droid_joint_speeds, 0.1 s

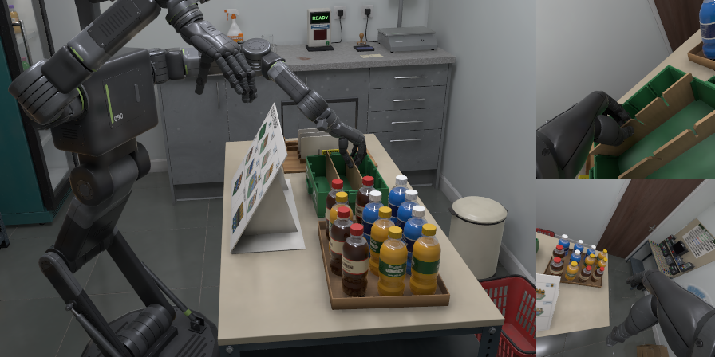R joints 114 40 -73 76 -102 95 -146, 552 -250 459, 0 0 -100, 100 0 0, 96, tips 15 -12 123, 21 106 124, 4 106 125, -13 107 122, -28 104 102. L joints 93 37 -113 72 54 -55 79, 654 302 91, 8 6 -99, -91 -40 -10, 0, tips 15 -38 124, 21 -53 126, 4 -52 125, -12 -51 122, -28 -49 109. Torso joints 365. Base. Camera 1062 -1093 731, -41 81 -43, 90 43 -4

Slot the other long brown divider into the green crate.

[0.00, 0.00, 0.00, 0.01, 0.00, 0.00, 0.00, 0.00, 0.000, 0.000, 0.000, 0.000, 0.000, 0.000, 0.000, 0.000, 0.000, 0.000, 0.000, 0.000, 0.000, 0.000, 0.000, 0.06, 0.02, 0.03, 0.04, 0.05, -0.06, -0.05, 0.98, 0.000, 0.000, 0.000, -0.001, -0.013, 0.002, -0.001, -0.011, 0.001, -0.001, -0.010, 0.002, 0.000, -0.010, 0.000, 0.000, 0.000, 0.000, 0.00]
